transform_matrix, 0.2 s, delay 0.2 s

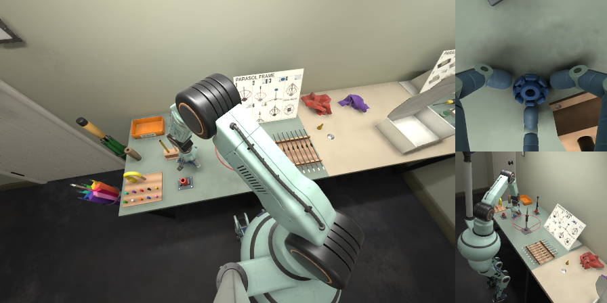R 401 328 3, -1 0 -100, 83 56 -1, 46, tips 0 -32 133, 27 16 133, -27 15 133. Base. Camera 35 199 774, 45 -8 -89, -18 -98 0
matrix: -0.557 0.830 -0.007 0.401 0.831 0.557 -0.005 0.328 0.000 -0.008 -1.000 0.003; gripper: 0.046; thumb: 0.000 -0.032 0.133; index: 0.027 0.016 0.133; middle: -0.027 0.015 0.133
base: 0.000 0.000 0.000

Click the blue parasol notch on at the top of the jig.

matrix: -0.557 0.831 -0.007 0.401 0.831 0.557 -0.005 0.328 0.000 -0.008 -1.000 0.000; gripper: 0.045; thumb: 0.000 -0.030 0.133; index: 0.026 0.015 0.133; middle: -0.025 0.015 0.132
